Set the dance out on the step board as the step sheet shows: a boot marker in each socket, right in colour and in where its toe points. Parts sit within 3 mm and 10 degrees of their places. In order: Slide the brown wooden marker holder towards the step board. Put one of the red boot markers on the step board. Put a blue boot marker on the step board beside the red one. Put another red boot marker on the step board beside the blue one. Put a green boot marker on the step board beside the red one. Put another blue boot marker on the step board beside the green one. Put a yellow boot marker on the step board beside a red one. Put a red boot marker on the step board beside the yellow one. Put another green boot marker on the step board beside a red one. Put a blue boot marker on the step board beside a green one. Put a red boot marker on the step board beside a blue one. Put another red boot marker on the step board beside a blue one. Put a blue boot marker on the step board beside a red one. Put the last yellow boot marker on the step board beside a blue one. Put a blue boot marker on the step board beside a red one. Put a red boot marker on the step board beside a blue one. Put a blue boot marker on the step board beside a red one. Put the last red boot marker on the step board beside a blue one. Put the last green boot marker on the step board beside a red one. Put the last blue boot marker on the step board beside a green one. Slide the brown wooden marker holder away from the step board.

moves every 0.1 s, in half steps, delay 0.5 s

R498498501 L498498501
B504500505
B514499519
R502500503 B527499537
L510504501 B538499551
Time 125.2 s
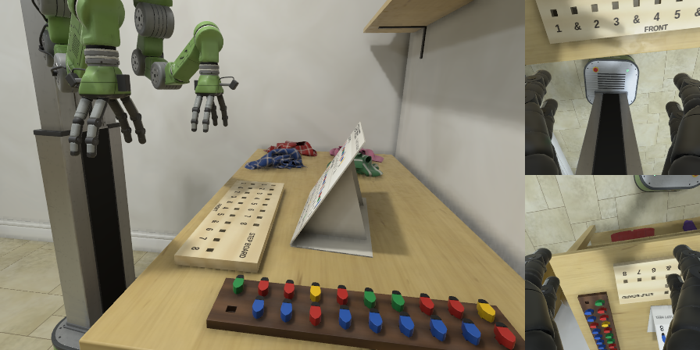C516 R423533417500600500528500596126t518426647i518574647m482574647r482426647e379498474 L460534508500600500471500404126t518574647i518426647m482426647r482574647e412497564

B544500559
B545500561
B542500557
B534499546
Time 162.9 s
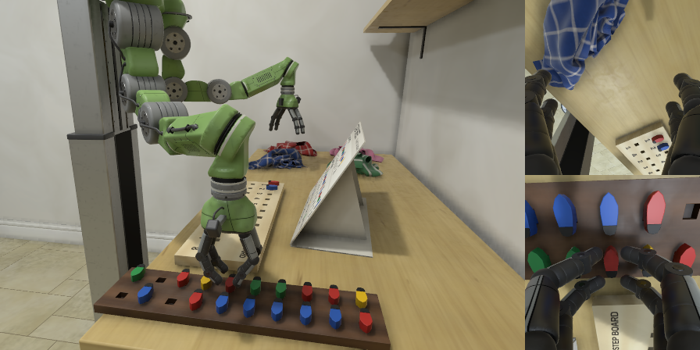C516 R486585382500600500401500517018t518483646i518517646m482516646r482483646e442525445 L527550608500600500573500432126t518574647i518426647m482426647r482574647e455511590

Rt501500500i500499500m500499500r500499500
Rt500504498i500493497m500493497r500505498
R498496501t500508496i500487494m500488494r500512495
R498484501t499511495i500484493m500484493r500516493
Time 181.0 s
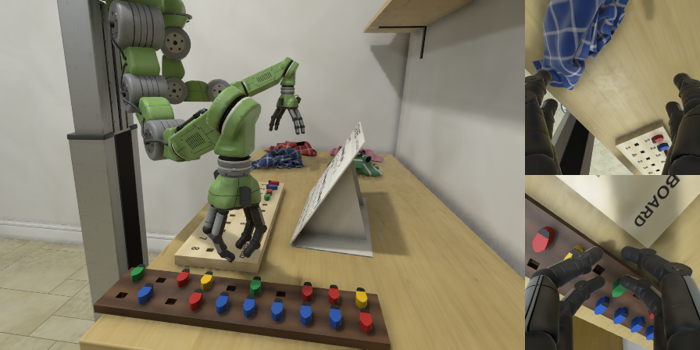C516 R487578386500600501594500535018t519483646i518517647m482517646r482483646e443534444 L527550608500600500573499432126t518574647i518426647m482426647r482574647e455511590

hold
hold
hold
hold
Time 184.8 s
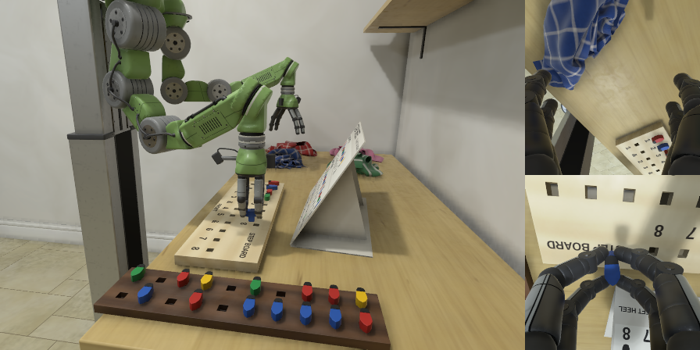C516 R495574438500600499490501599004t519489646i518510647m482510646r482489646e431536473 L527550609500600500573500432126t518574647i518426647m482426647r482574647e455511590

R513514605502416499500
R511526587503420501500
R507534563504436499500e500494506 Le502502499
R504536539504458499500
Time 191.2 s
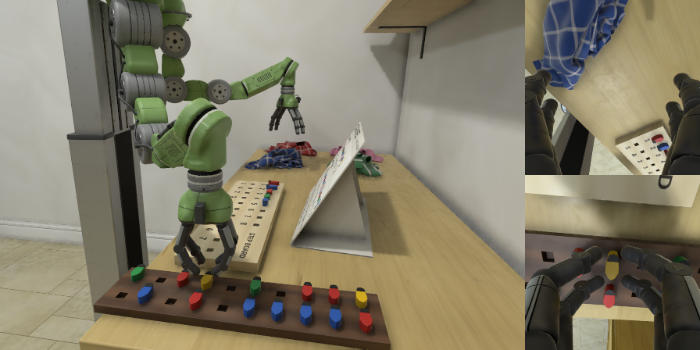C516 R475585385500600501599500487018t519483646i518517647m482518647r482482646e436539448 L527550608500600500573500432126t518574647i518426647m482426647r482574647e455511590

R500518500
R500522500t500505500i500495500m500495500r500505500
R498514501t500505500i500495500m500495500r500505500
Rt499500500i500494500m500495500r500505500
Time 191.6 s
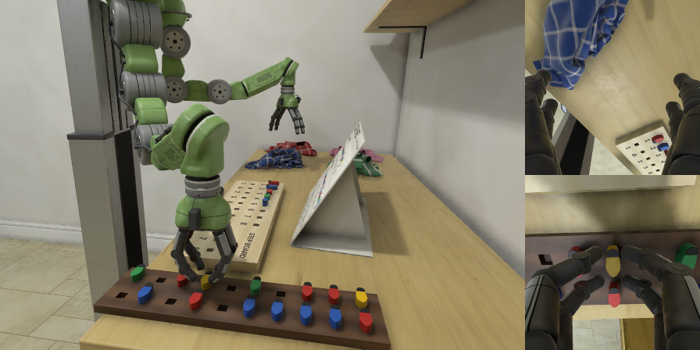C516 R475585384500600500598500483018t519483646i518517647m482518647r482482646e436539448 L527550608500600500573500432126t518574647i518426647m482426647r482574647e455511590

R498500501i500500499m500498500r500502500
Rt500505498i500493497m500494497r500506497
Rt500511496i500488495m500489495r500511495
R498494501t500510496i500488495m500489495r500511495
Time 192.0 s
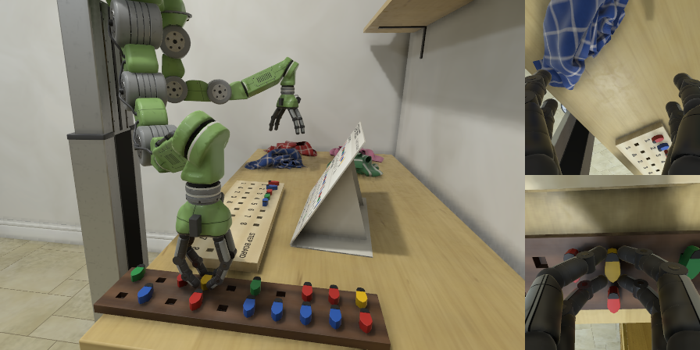C516 R475589384500600500599500483009t519488647i518513647m482513647r482487647e436540449 L527550608500600500573500432126t518574647i518426647m482426647r482574647e455511590

R498480501i500488495
R498464501
R499450503i500487494m500488495r500511495
R501448508500496500500i500488495m500489496r500510496
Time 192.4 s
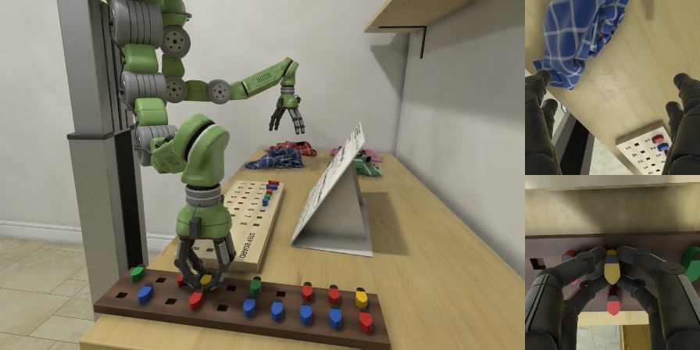C516 R475589384500600500599500483007t519488647i518511647m482511647r482489647e436540449 L527550609500600500573500432126t518574647i518426647m482426647r482574647e455511590

R502456520500492500500t500509496i500486494m500488495r500512495
R503470541500484500500t500510496i500485493m500486494r500513494
R507480567500474500500t500511495i500483492m500485493r500515493
R512488591501468502500
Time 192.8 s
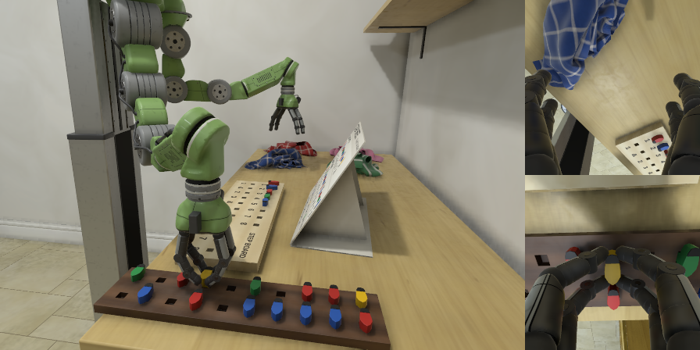C516 R475584384500600500599500483006t519489646i518511647m482510646r482490646e436538448 L527550608500600500573500432126t518574647i518426647m482426647r482574647e455511590

R515494613501464502500
R517498627503464501500
R518500629502466499500
R517500627502466499500
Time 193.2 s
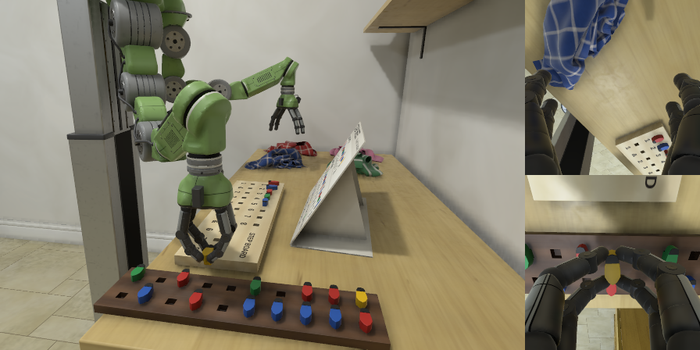C516 R476576390501600499600499492006t519489646i518511646m482510646r482490646e435537454 L527550608500600500573500432126t518574647i518426647m482426647r482574647e455511590

R520502628503464501500
R520502628503464501500
R517502627502464499500
R517502627502464499500
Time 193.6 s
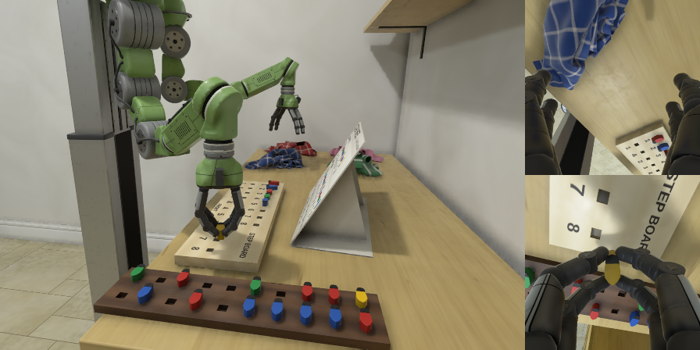C516 R480574415500600499598500519005t519489646i518511646m482510646r482490646e429539469 L527550609500600500573500432126t518574647i518426647m482426647r482574647e455511590

R516502629504466501500
R514500630504466501500
R514500628502464499500
R514500628502464499500
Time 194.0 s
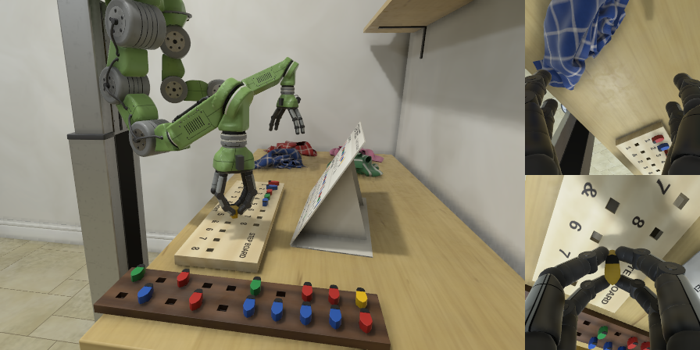C516 R485574443500600498590501544005t519489646i518511646m482510646r482490646e421540479 L527550609500600500573500432126t518574647i518426647m482426647r482574647e455511590

R512500629504464501500
R510500629504464501500
R507500628502466499500
R504500629502466499500
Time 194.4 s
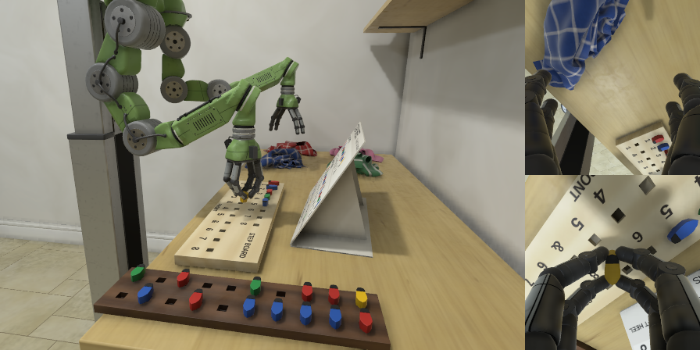C516 R488574467500600499577501563005t519489646i518511646m482510646r482490646e418540481 L527550609500600500573500432126t518574647i518426647m482426647r482574647e455511590

R502500630504466501500
R499506622504464501500
R498516606502464499500
R495528583502468499500
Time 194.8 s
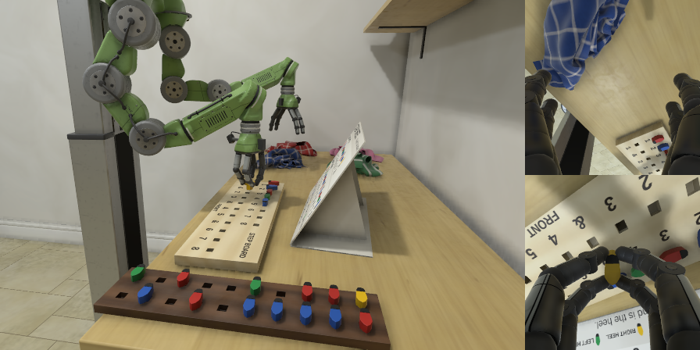C516 R492575499500600499555501584005t519489646i518511646m482510646r482490646e423540483 L527550609500600500573500432126t518574647i518426647m482426647r482574647e455511590

R496536558504478499500
R498530532504488499500
R497514511
R498502501502498499500
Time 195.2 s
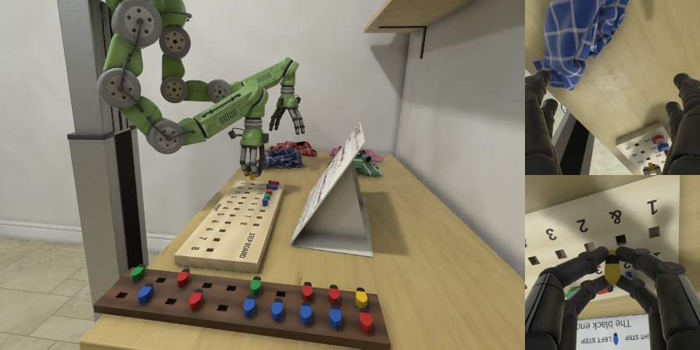C516 R492576526500600499531501595005t519489646i518511646m482510646r482490646e432541490 L527550609500600500573500432126t518574647i518426647m482426647r482574647e455511590

Rt500508497i500489496m500490496r500510496
hold
R499500498
R501502496i500488495
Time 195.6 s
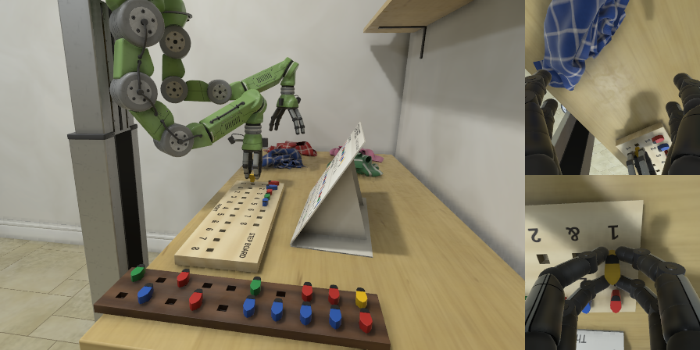C516 R492583537500600499517501599005t519489646i518511646m482510646r482490646e433544493 L527550609500600500573499432126t518574647i518426647m482426647r482574647e455511590

R501506496
R499508496
R499508498
R499510498
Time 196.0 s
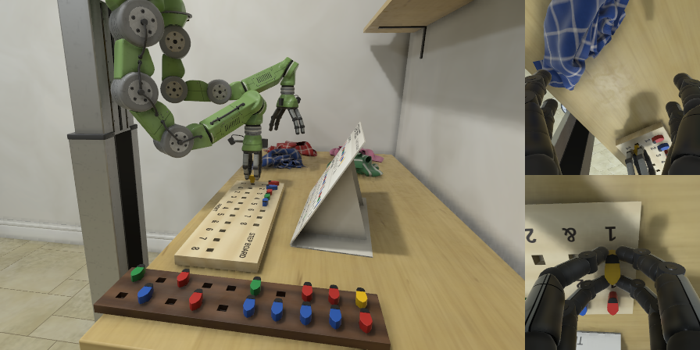C516 R492583537500600500516500599006t519489646i518511647m482510646r482490646e433544493 L527550609500600500573499432126t518574647i518426647m482426647r482574647e455511590

R497510499
R497510499
R497510499
R497508499
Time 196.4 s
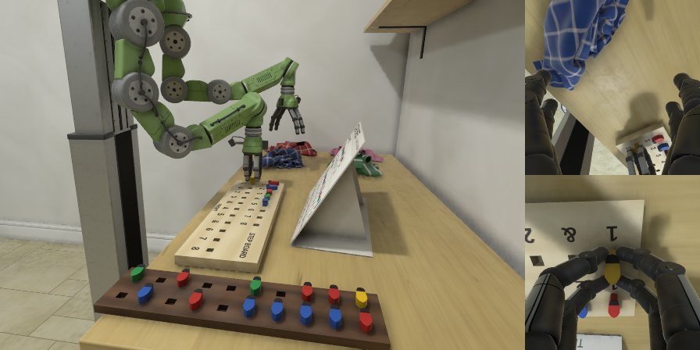C516 R492585537500600500516500599006t519489646i518511647m482510646r482490646e433545493 L527550609500600500573499432126t518574647i518426647m482426647r482574647e455511590

hold
Rt500509496i500487494m500488495r500512495
Rt500511495i500485493m500487494r500513494
Rt500512495i500483493m500485493r500515493
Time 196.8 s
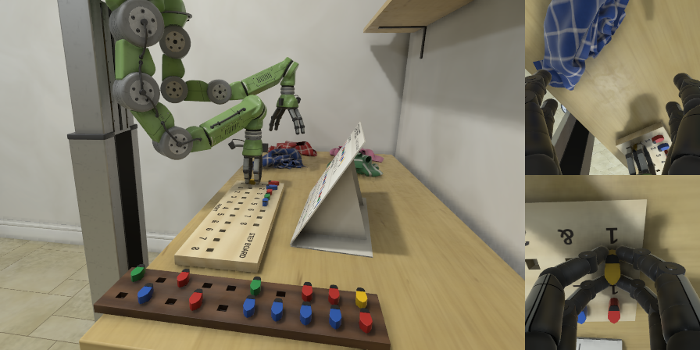C516 R492587537500600500516500599006t519489646i518511647m482510646r482490646e433545493 L527550609500600500573499432126t518574647i518426647m482426647r482574647e455511590

Rt500507497i500490496m500491496r500509496
R499500498t500501500i500498500m500499500r500502500
Rt500499500i500501500m500501500r500499500
Rt500498500i500502500m500502500r500499500
Rt500498500i500502500m500502500r500498500
Rt500497500i500503500m500502500r500498500
R497496499t500495500i500505500m500504500r500496500
R497484499i500505500
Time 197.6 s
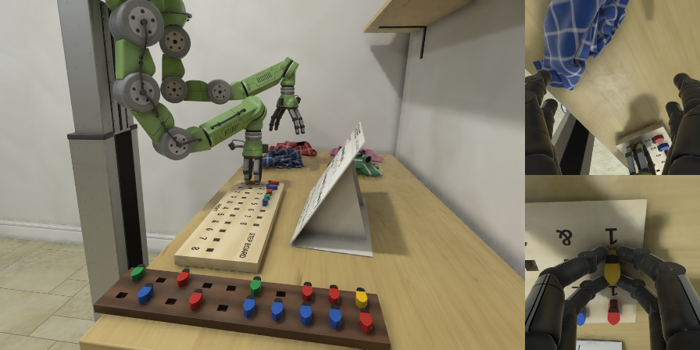C516 R493587537500600500516500599008t519488647i518512647m482511646r482488647e433546493 L527550609500600500573499432126t518574647i518426647m482426647r482574647e455511590

R498472492500502500500t500498500i500503500m500503500
R498466480500508500500i500501500m500502500
R498468461500516500500t499500500r500499500
R496476436500524500500
R492486410500532500500
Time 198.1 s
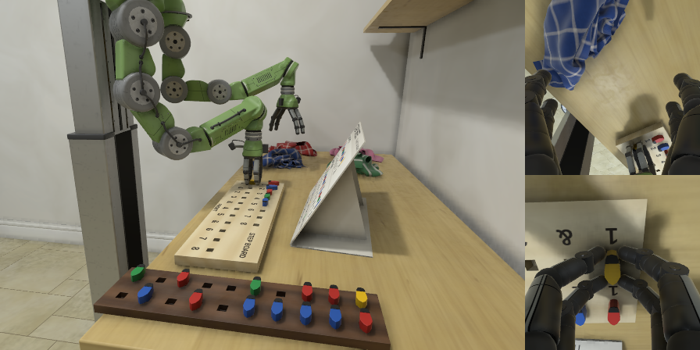C516 R492587537500600500516500599016t519484647i518516646m482514646r482485646e433545493 L527550609500600500573499432126t518574647i518426647m482426647r482574647e455511590

R489494388500534500500
R487498374498536501500
R484500373498536501500
R483500373498534501500
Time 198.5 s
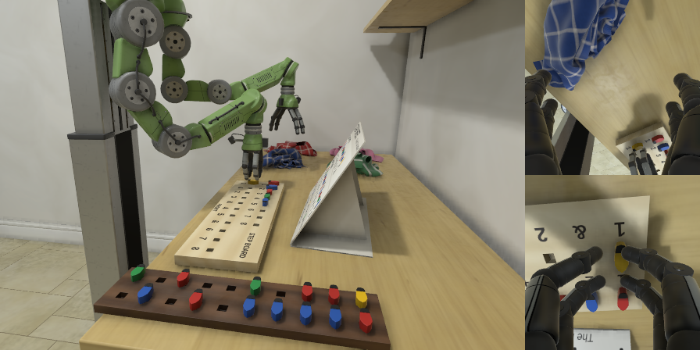C516 R492580531500600500525500597019t519482647i518518646m482517646r482483647e431543489 L527550609500600500573499432126t518574647i518426647m482426647r482574647e455511590

R480500372498534501500
R478502373498536501500
R477502375496536501500
R472502373496534501500
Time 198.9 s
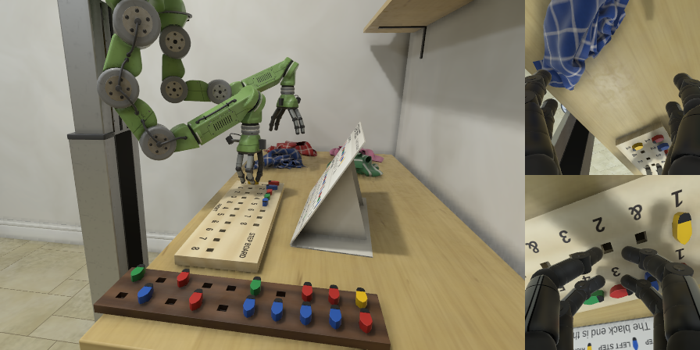C516 R490578506500600501549499587019t518482647i518518646m482517646r482483647e420544482 L527550609500600500573499432126t518574647i518426647m482426647r482574647e455511590

R472500374498534501500
R472500374498536501500
R470500375496536501500
R468500374496534501500
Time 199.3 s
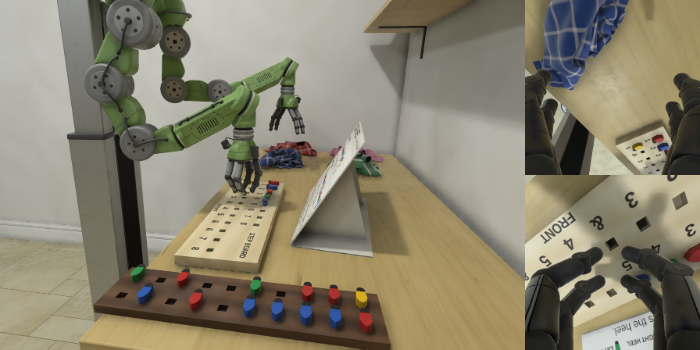C516 R485579478500600501571499571019t518482647i518518646m482517646r482483647e413543481 L527550609500600500573499432126t518574647i518426647m482426647r482574647e455511590

R470500373496534501500
R470500373496536501500
R468498374496536501500
R468498374498534501500
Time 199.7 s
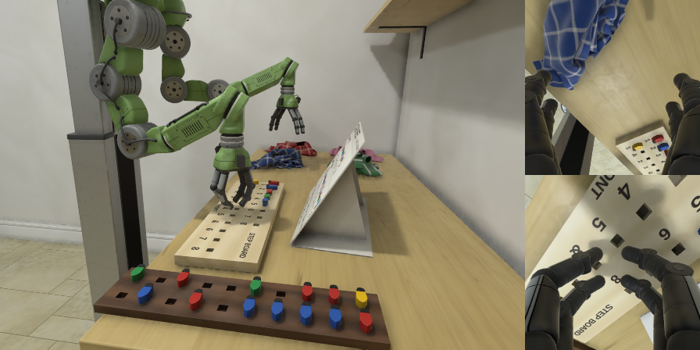C516 R479579451500600502587499550019t518482647i518518646m482517646r482483647e415543482 L527550609500600500573499432126t518574647i518426647m482426647r482574647e455511590

R470498373498534501500
R472502379496536501500
R475516395496536501500
R479526416497532499500
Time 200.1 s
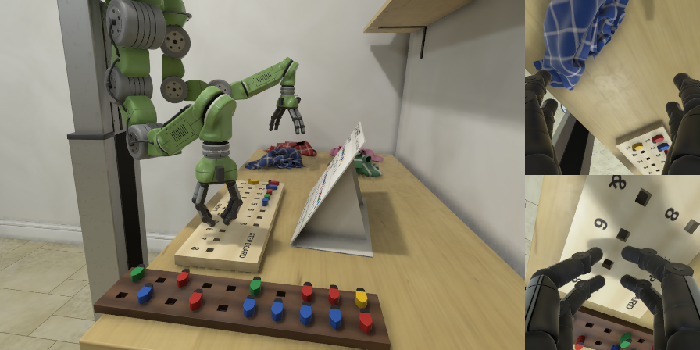C516 R473579423500600501597500525019t518482647i518518646m482517646r482483647e424542474 L527550609500600500573499432126t518574647i518426647m482426647r482574647e455511590

R486526442497522499500
R492520467496514501500
R496510487
R499500498497502499500
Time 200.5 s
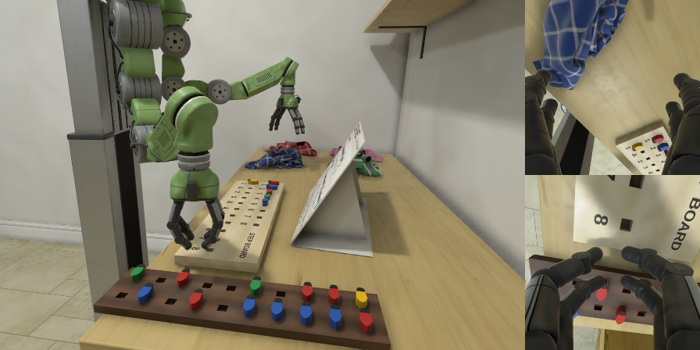C516 R466580397500600501600500498019t518482647i518518646m482517646r482483647e430542458 L527550608500600500573499432126t518574647i518426647m482426647r482574647e455511590

hold
hold
hold
hold
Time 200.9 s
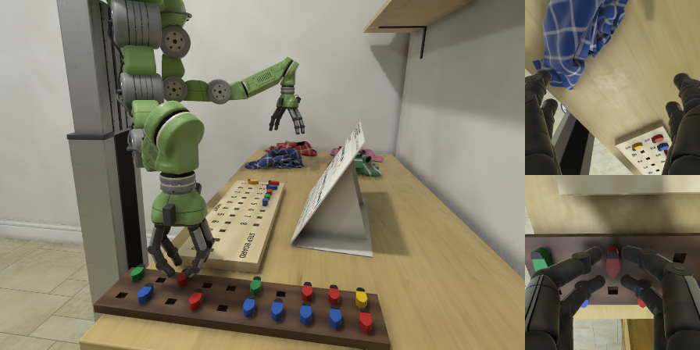C516 R464585386499600501599501483019t518482647i518518646m482517646r482483647e431542452 L527550608500600500573500432126t518574647i518426647m482426647r482574647e455511590

R499500503
hold
R499498503
hold
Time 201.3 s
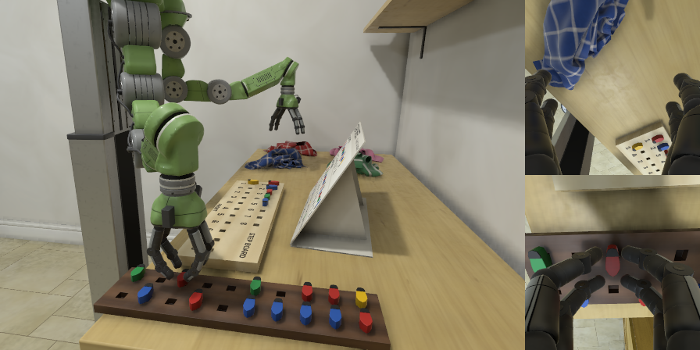C516 R464585386500600500599500483019t518482647i518518646m482517646r482483647e431542453 L527550608500600500573500432126t518574647i518426647m482426647r482574647e455511590

hold
R498512501t500502500i500499500m500499500r500502500
R497524499t500505500i500495500m500495500r500505500
R497518499t500505500
Rt500505500i500495500m500495500r500505500
R498500501t500505500i500495500m500495500r500505500
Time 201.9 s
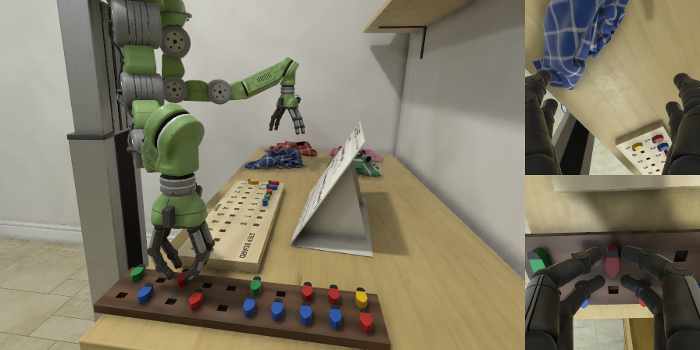C516 R464585386500600500599500483019t518482647i518518646m482517646r482483647e431542453 L527550608500600500573500432126t518574647i518426647m482426647r482574647e455511590

Rt501500500i500499500m500495500r500505500
Rt500502499i500497499m500497499r500503499
R499498503t500507497i500490496m500492496r500509496
R499486503t500510496i500487494m500488494r500512494
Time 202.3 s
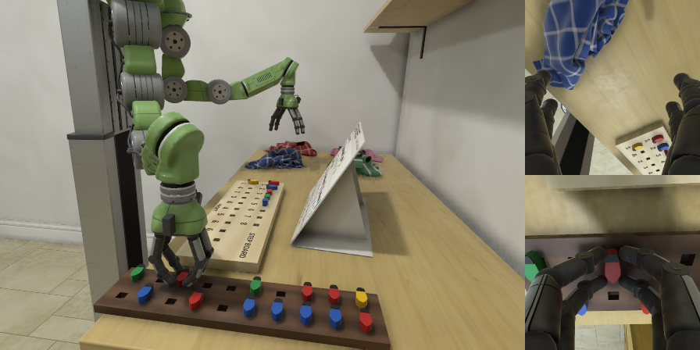C516 R464589386500600500599500483011t518487647i518514647m482513646r482487647e431543453 L527550608500600500573500432126t518574647i518426647m482426647r482574647e455511590

R498470501m500489495
R498456501i500488495
R499448503500498500500
R502454514500494500500m500489495
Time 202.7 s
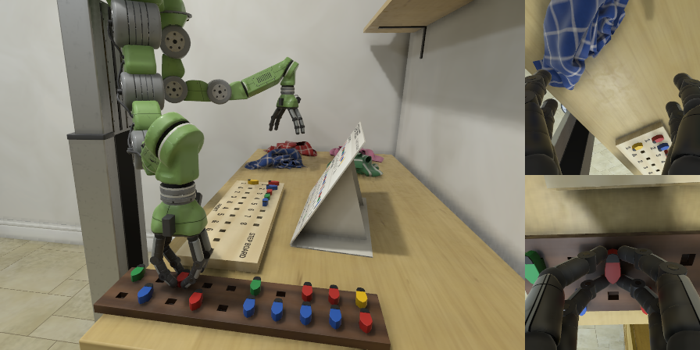C516 R464589386500600500599500483009t519488647i518513647m482511647r482489647e431543453 L527550609500600500573500432126t518574647i518426647m482426647r482574647e455511590

R505464528502488499500t500510496i500486494m500487494r500513494
R512476551503478501500t500511495i500484493m500486493r500514493
R519486574501468502500m500485493r500515493
R524492595500466500500t499511495
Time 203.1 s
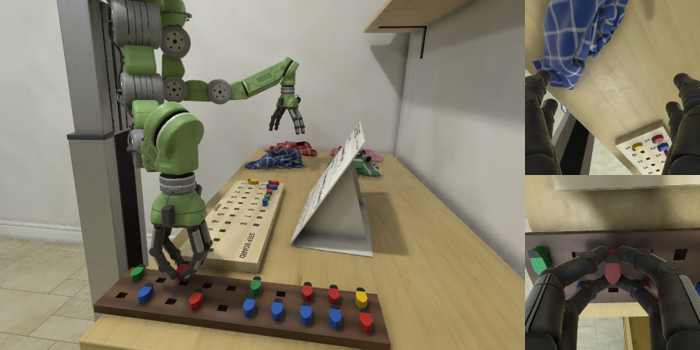C516 R464582386500600499599500483006t519489647i518512646m482510646r482490646e431541452 L527550608500600500573500432126t518574647i518426647m482426647r482574647e455511590

R528496608502466499500i500483493
R532500614502464499500
R535502615502464499500
R534502613502464499500
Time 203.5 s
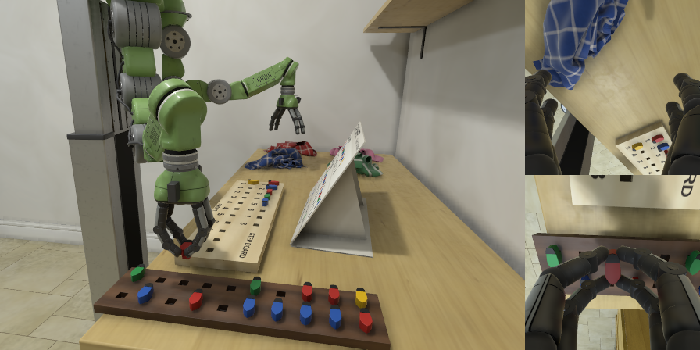C516 R466575394500600500600500496006t519490646i518512646m482510646r482490646e430539459 L527550608500600500573500432126t518574647i518426647m482426647r482574647e455511590

R534500613502466499500
R533500616503466501500
R532500614502464499500
R530502614502464499500
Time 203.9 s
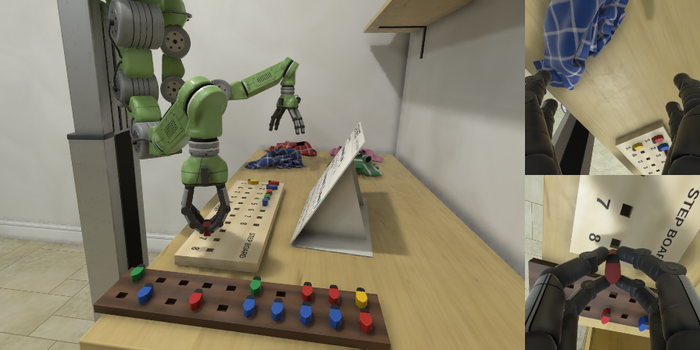C516 R473574417500600499597500523006t518490646i518512646m482510646r482490646e425540473 L527550609500600500573500432126t518574647i518426647m482426647r482574647e455511590

R528500615502466499500
R526500615504466499500
R525500616504464499500
R520500615502464499500
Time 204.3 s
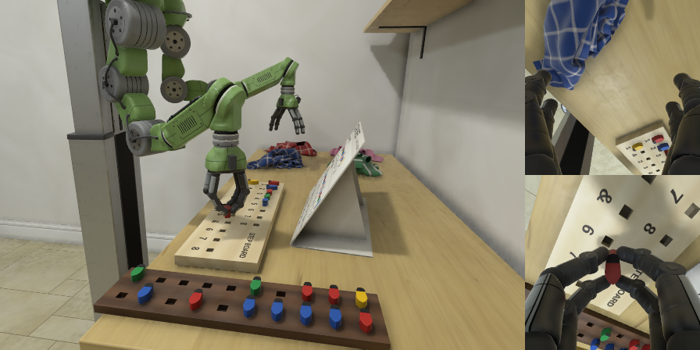C516 R481574442499600499588501547006t518490646i518512646m482510646r482490646e419540480 L527550609500600500573500432126t518574647i518426647m482426647r482574647e455511590

R516500617502466499500
R513500618504466499500
R509500619504464501500
R503498621503464501500
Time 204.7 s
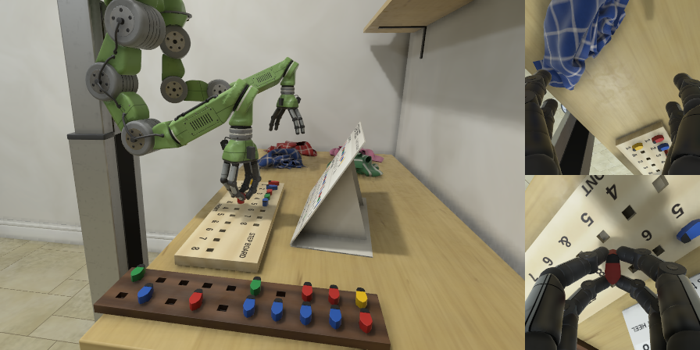C516 R488574467500600499572501569006t518490646i518512646m482510646r482490646e417540481 L527550609500600500573500432126t518574647i518426647m482426647r482574647e455511590

R498500618502466499500
R494512605504466499500
R491526589504466499500
R491534564504474499500
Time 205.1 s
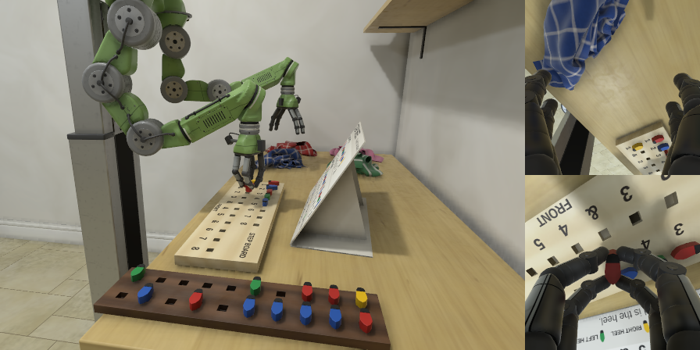C516 R491575493500600499551501586006t518490646i518512646m482510646r482490646e421540482 L527550609500600500573500432126t518574647i518426647m482426647r482574647e455511590

R494534540502482499500
R497522518
R497506505
Rt500510496i501486494m501488496r501512495
